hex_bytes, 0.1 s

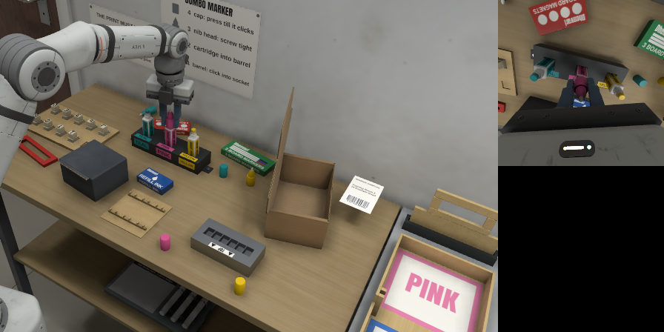R -144 710 1047, -1 100 -2, 99 0 -17, 23. Base. Camera 819, 6 63 78, 100 -9 0

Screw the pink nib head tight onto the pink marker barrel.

8007FF8007E87FD872D9D800800800
